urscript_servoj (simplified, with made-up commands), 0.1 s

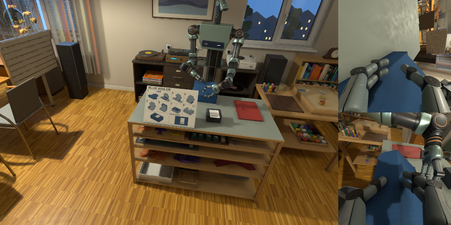R joints 3 -8 98 54 -100 -6, 424 7 976, -5 87 -49, 96 18 21, 34, tips 0 -26 145, 12 25 146, -12 25 147. L joints 23 2 64 55 -85 79, 560 67 905, 8 -80 -60, -15 -60 79, 26, tips 0 22 146, 12 -20 147, -12 -21 147. Torso joints 821. Base. Camera 2255 356 1754, -79 -30 -54, -38 93 3
right: servoj([0.0610, -0.1328, 1.7188, 0.9457, -1.7415, -0.1014])
right: rq_move(186)
right: set_thumb([0.000, -0.026, 0.145])
right: set_index([0.012, 0.025, 0.146])
right: set_middle([-0.012, 0.025, 0.147])
left: servoj([0.4099, 0.0327, 1.1189, 0.9644, -1.4749, 1.3784])
left: rq_move(203)
left: set_thumb([0.000, 0.022, 0.146])
left: set_index([0.012, -0.020, 0.147])
left: set_middle([-0.012, -0.021, 0.147])
set_torso([0.821])
set_base([0.000, 0.000, 0.0000])

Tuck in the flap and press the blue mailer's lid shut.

right: servoj([0.0614, -0.1292, 1.7010, 0.9492, -1.7217, -0.1307])
right: rq_move(188)
right: set_middle([-0.012, 0.024, 0.146])
left: servoj([0.4114, 0.0330, 1.1165, 0.9645, -1.4751, 1.3785])
left: set_index([0.012, -0.021, 0.147])
left: set_middle([-0.012, -0.022, 0.147])
set_base([0.000, 0.000, 0.0001])
